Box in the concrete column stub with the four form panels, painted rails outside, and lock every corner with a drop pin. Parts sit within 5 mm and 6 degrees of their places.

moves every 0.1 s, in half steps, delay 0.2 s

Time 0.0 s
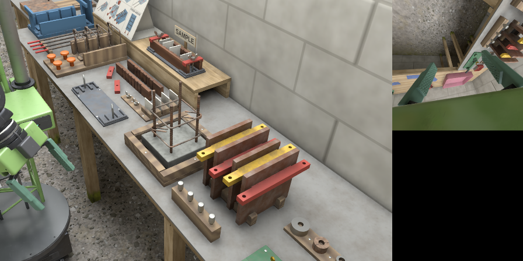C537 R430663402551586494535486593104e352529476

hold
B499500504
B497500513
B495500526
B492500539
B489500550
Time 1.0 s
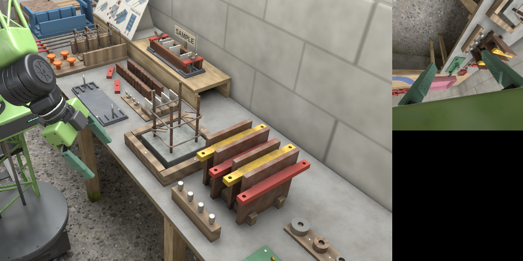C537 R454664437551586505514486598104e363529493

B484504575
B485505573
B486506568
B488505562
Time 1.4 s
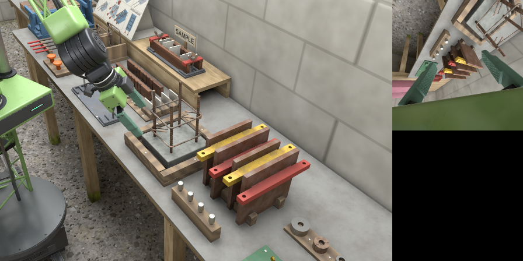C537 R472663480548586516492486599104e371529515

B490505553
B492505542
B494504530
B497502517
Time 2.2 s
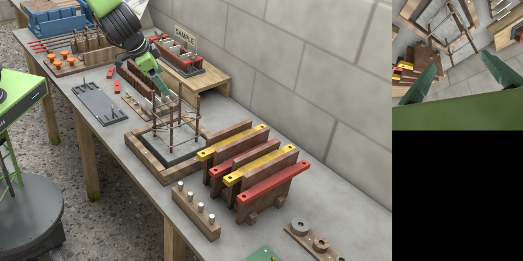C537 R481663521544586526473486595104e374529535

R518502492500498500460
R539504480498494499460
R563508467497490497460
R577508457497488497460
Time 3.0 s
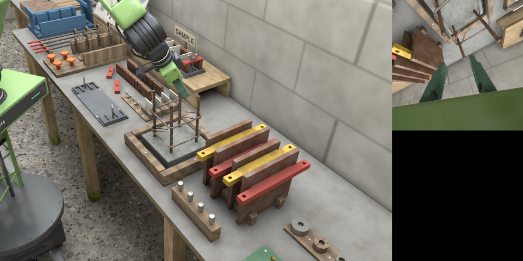C537 R503666509543586528461489592036e392540525

R585526441495486496500
R582528438493486495500
R580532437492486497500
R576534436494488498500
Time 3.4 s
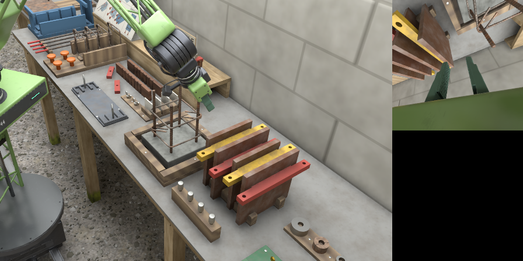C537 R522672496541586529451494587036e407553516

R572536436494488498500
R561534441492488497500
R545528457494490498500
R528518470496494499500
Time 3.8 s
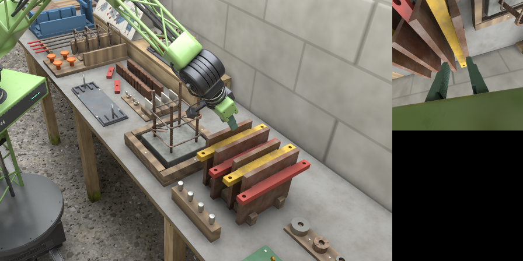C537 R537679483539587529442498582036e421568507

R514506484
hold
hold
hold
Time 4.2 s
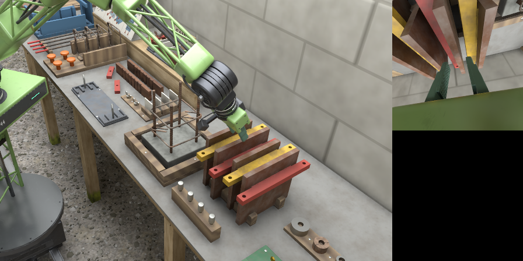C537 R541682479539588529440500580036e424573504

R505514504
R512528508
R517538512
R519540513
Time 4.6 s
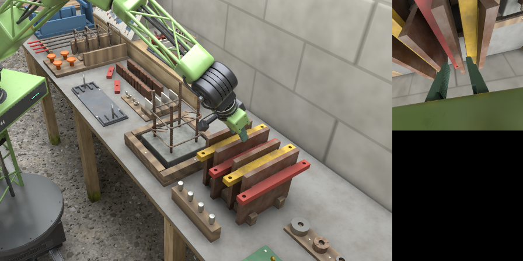C537 R542685480539588529440500580036e426574505

R515536512
R512528508
R506512506
hold
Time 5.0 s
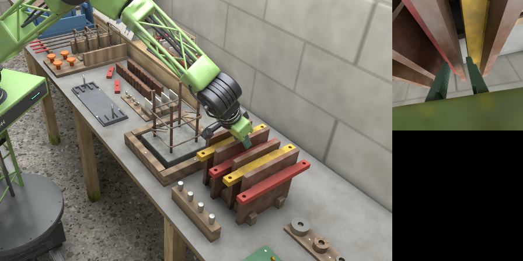C537 R546692482539587529440500580036e430578505

hold
R498500499500500500464
hold
R500500500
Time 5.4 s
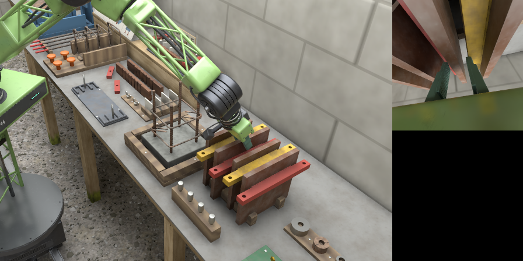C537 R546693483539587529440500580033e430579505

hold
hold
hold
hold
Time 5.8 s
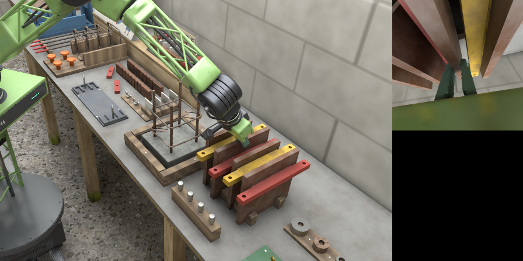C537 R546693483539587529440500580015e430579505

hold
R500478500
R500454500
R500426500
R500408500
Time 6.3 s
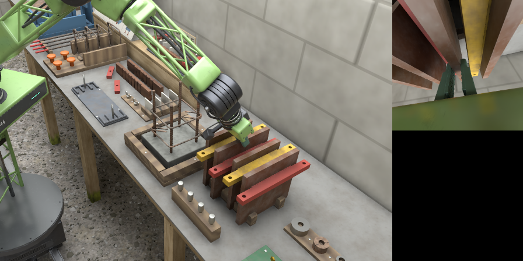C537 R546690483538588529440499580014e429577506

R500394500
R500388500
R500386500
R500388500
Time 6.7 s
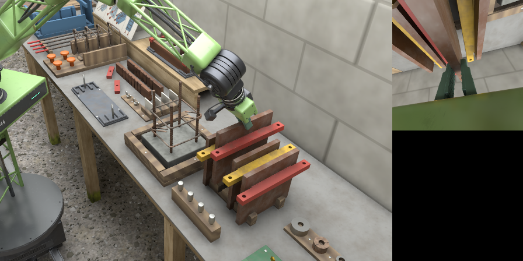C537 R546670483538588529440500580014e423570508

R499386502501498498500
R495392509501494498500
R487418525501482498500
R478448543499468497500
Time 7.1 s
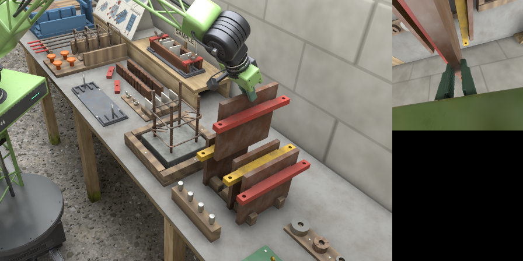C537 R546646483538588530439499580014e418564511

R473478552500462500500
R470492553500462500500
R470500553500462500500
R470500553500462500500
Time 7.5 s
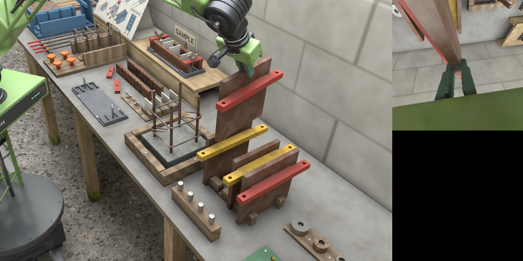C537 R540636492530588538423500563014e416561514

R468498552500462500500
R468498552500462500500
R469500551500462500500
R469500551500462500500
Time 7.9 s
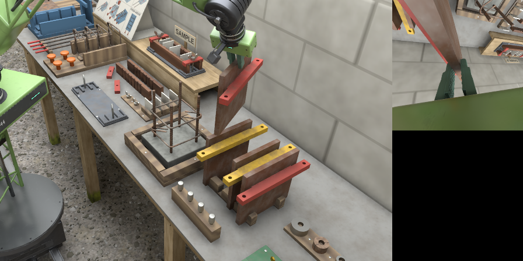C537 R534636504519588544408500539014e416559518

R469500551500462500500
R469498551500462500500
R470500549502462501500
R470498549502462501500
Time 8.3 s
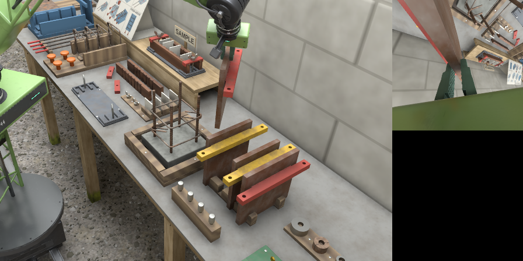C537 R527637515505588548401500511014e416558523

R470498549501462498500
R470496549501462498500
R468496548500462500500
R471498547500462500500
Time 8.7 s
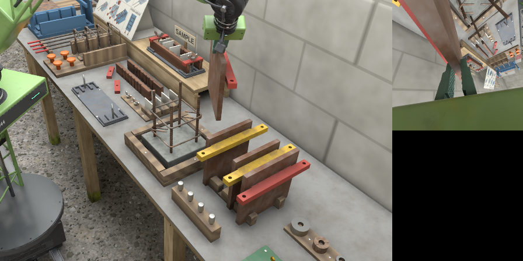C537 R520637526492587548402500482014e417557528

R468498548500462500500
R471502547500464500500
R475528540500468500500
R480556533500472500500
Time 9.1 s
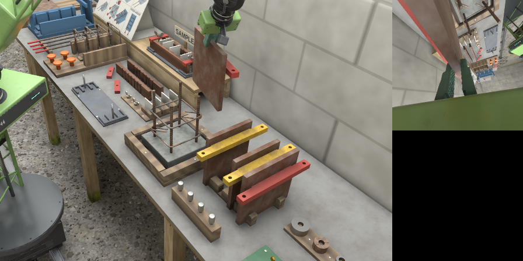C537 R513637536478588543411500454014e417555535

R487584519500484500500
R495600507
R501602498
R501594498501500503500
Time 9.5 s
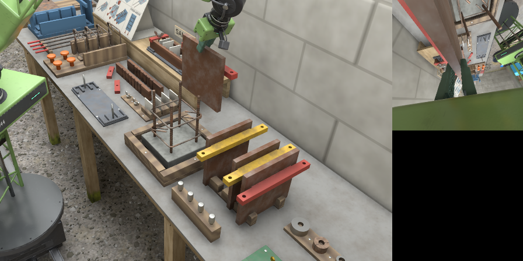C537 R509651542472588539420501440014e421558538

R498570499
R501544498500500500500
R498518499
R500504500
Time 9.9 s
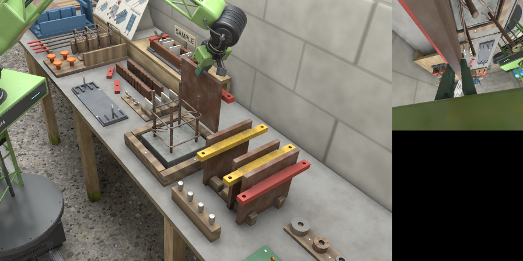C537 R509670542471587539420500440014e426563537

hold
hold
R500516500
R501532498
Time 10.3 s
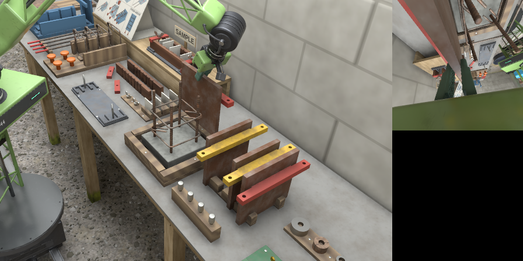C537 R509672542471587539420500440014e426564537

R501542498
R500538500
R500536500
R500534500
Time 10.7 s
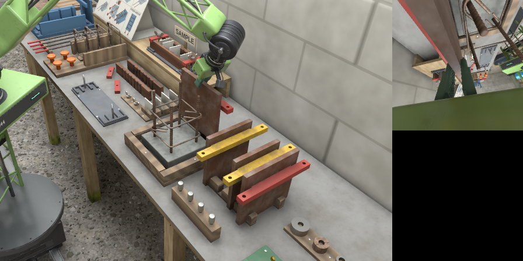C537 R509680542471588539420500440014e429567536

R499532497
R500532500503500497500
R498524499
R500516500
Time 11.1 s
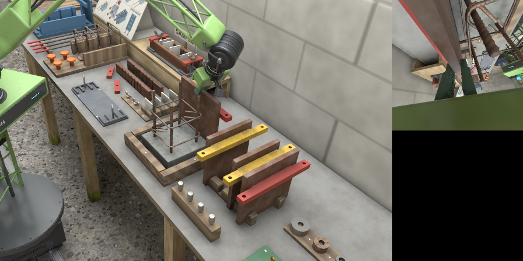C537 R509688542471587539420501440015e432570536

R502508501
hold
hold
R500502500500500500510
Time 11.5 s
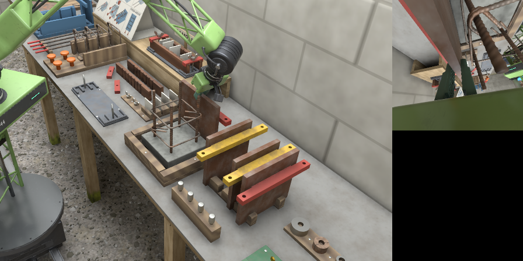C537 R509690542472587539420501440014e433571535

R500502500500500500504
hold
hold
hold
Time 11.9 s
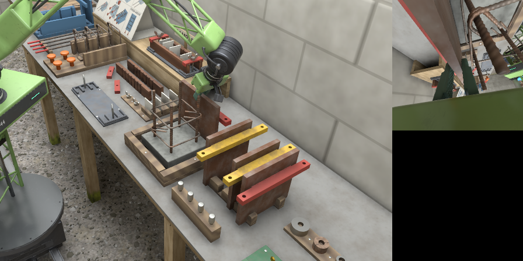C537 R509691542472587539420501440019e433571535

hold
R500498500
R498492499
R498478499
R500462500
R500444500
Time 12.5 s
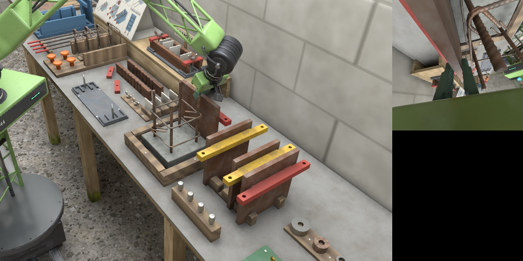C537 R509689542472587540420501440019e432570535

R501432496
R506426483497492497500
R517434466492484493517
R523460449489476490500
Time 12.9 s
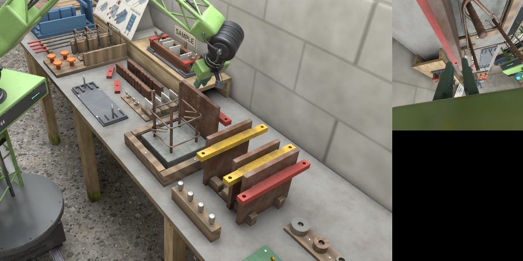C537 R509675540472588538421501438019e427565536

R527488437485472488500
R532504433486470486500
R532502435486468485500
R532502433486468485500
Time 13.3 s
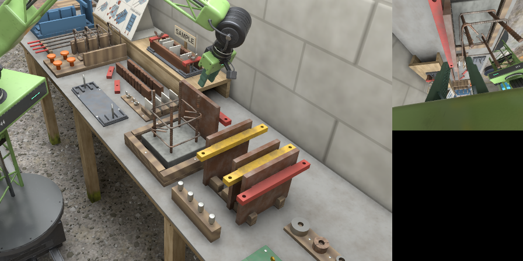C537 R515670527474593524435501424036e428565534

R534504436487470483500
R534504434488470481500
R534502434490470481500
R536502436492468482500
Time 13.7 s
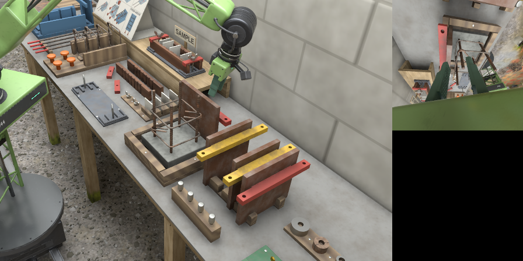C537 R523670513483598510455501411036e429567531

R536502436492468480500
R536498436493470478500
R536500436495470479500
R537502439495470479500
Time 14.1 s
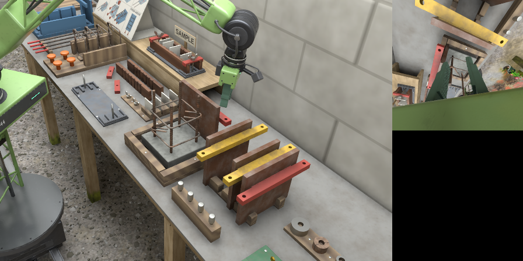C537 R531670499495600502477501403036e429569527

R536500441497470480500
R534498440497468480500
R536500441499468478500
R536500441501470479500
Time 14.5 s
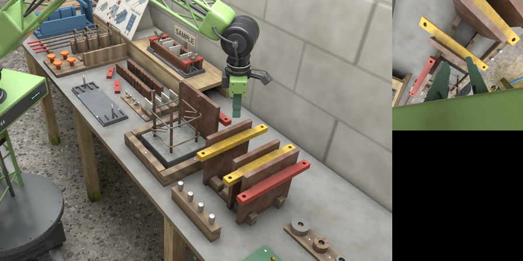C537 R539670486510599501501501400036e429570520

R537498443503470480500
R537498443504470478500
R535498444504470478500
R533500444506470479500
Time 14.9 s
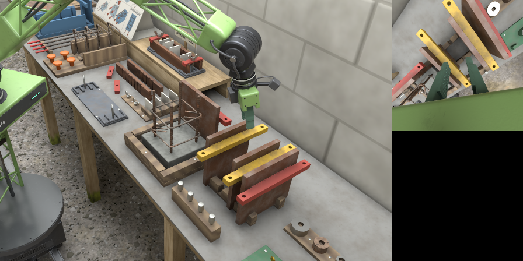C537 R547670474525597507524501403036e429575511

R535500444507468479500
R535498444509468480500
R533506448509470482500
R528532457508474484500
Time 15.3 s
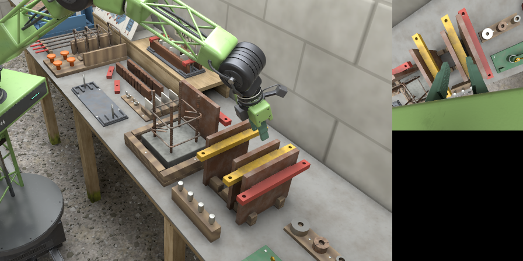C537 R555669461536591519547500412036e432584499

R520556467507480487500
R513560481505488493500
R505544493
R500518500
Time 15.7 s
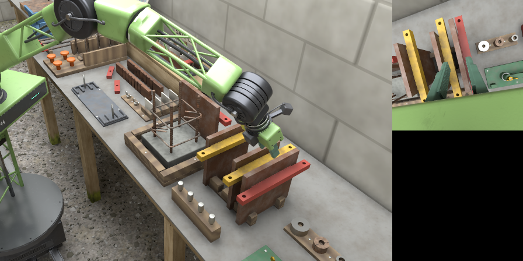C537 R560679454539587529560500420036e436596489

hold
R500502500
hold
hold
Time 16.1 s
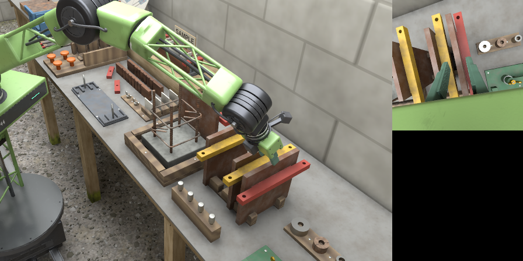C537 R560682454540587530560500420036e437597489

hold
R505512504
R512528508
R517540512
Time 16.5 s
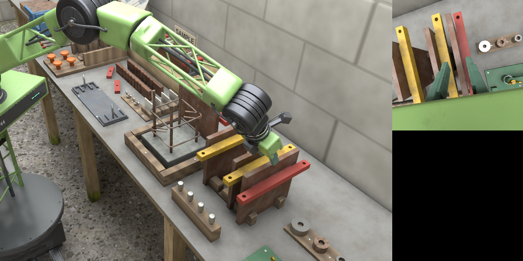C537 R560683454540587530560500420036e437598489

R518538515
R517532512
R514528509
hold
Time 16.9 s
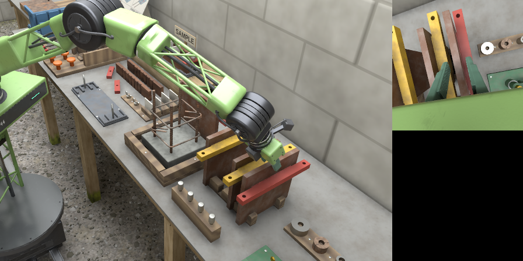C537 R564691457540587530560500420036e441602490

R501502503
R500498500500502500464
hold
hold
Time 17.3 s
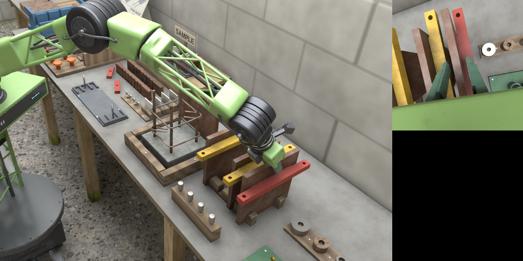C537 R565693458540587529559500419035e441604490

hold
hold
hold
hold
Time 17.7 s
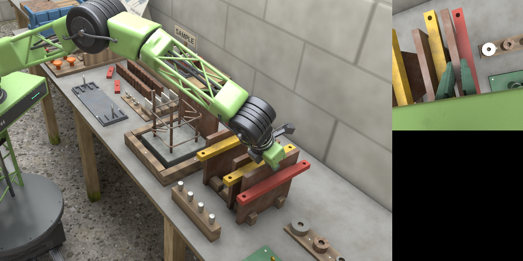C537 R565693458540587529559500419015e441604490

hold
R500478500
R500454500
R497426501
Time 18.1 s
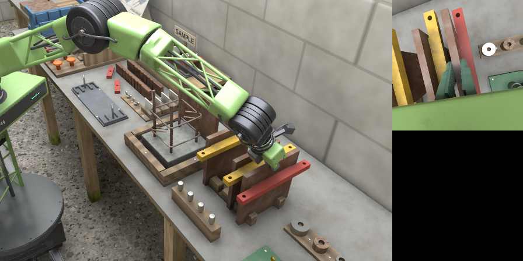C537 R565692458540587529559500419014e441603490

R498410499
R500398500
R500390500
R500386500
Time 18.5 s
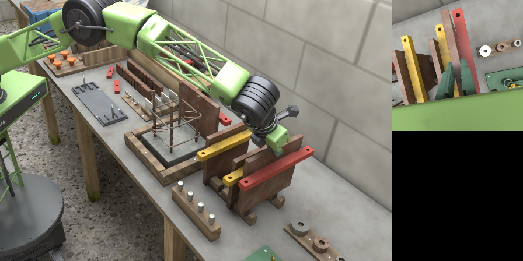C537 R564673458539587529559500419014e439598492

R500388500
R497390501
R492390504501504498500
R479394512501512498500
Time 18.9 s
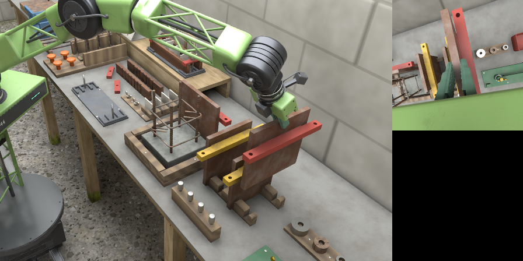C537 R564649458539587529559500419014e437594493

R465404521501518498500
R453428530501524498500
R446456532500526500500
R439474533499530502500
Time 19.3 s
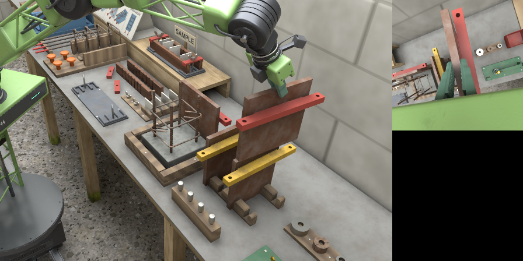C537 R557630462544586524548500412014e427578499

R433484538499532502500
R429490543500534500500
R426494541500536500500
R423496543499538502500
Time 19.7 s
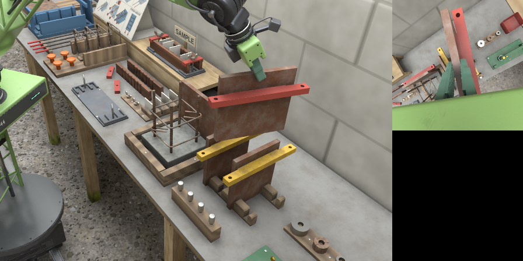C537 R544627470549586513525500403014e409556511

R423496543501538503500
R425496543502536501500
R424498541500536500500
R421496542499536502500
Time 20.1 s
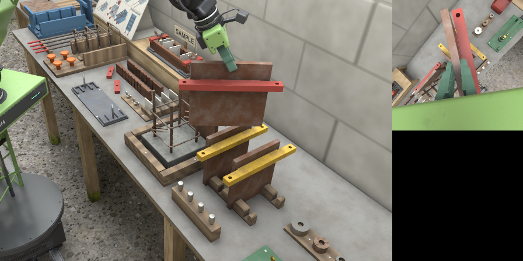C537 R527627479550586499497500400014e393541524

R422496545501536503500
R423498543502538501500
R423498543500538500500
R421496544500538500500
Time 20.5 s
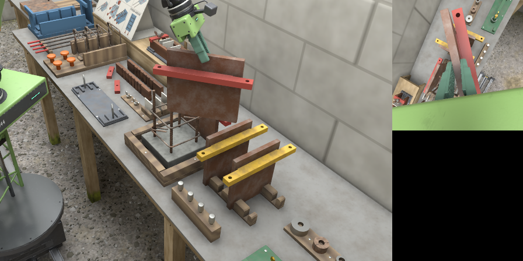C537 R510627487548587484469500405014e378531534

R421496544502538501500
R421498544502538501500
R422500545499536502500
R421508544499536502500
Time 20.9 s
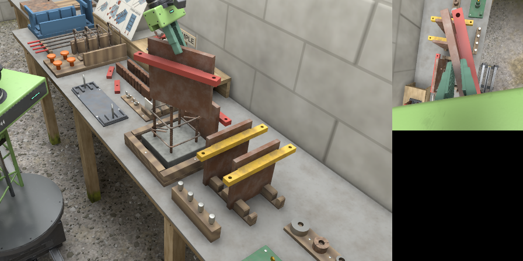C537 R492627497542586472443501418014e365524544

R423528543502536501500
R433556538502532501500
R455582526500524500500
R474600514500514500500
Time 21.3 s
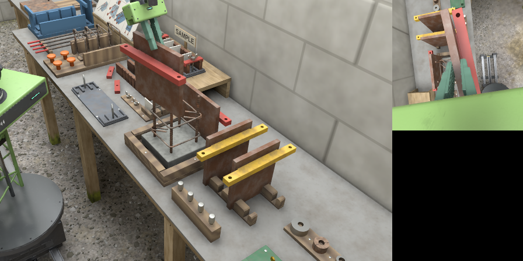C537 R476633505533586462424501435014e357521550

R487606506501506503500
R495604502
R499602502
R499588502
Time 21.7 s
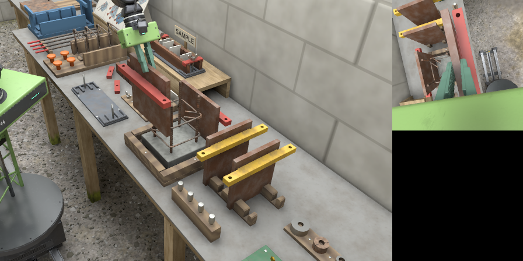C537 R473656507530586460420500440014e368525549

R497562501
R497536501
R497514501
R500502500
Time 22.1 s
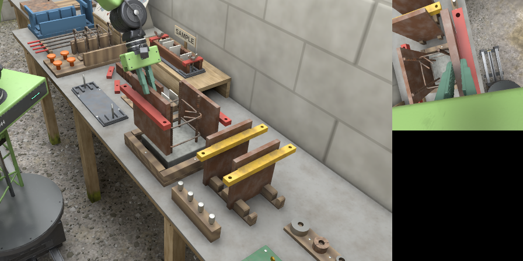C537 R472671507530587460420500440014e378529547

hold
hold
hold
R500514500
R500532500
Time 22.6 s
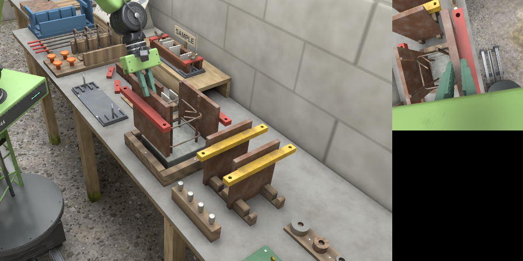C537 R472672507530587460420500440014e379530547

R500542500
R497540501
R497538501
R500534500
